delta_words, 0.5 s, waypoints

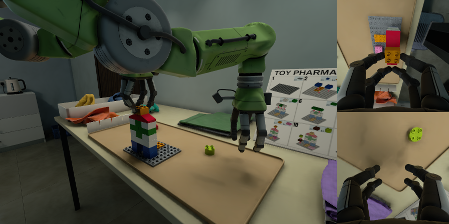R 205 194 422, 0 100 0, 13 0 99, 54, tips 18 -35 146, 18 35 146, -18 35 146, -18 -35 146. L -101 105 507, -10 99 9, -69 0 -73, 30, tips 18 22 146, 18 -24 146, -18 -9 146, -18 6 147. Base. Camera 1031, -1 24 97, 100 3 0

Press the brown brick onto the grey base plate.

R right 0 close 1t500500500i500501500m500500500r500500500 L left 1 up 29 away 8 tipaway 0 open 8t500504502i500497501m500485501r500518500 B500500500
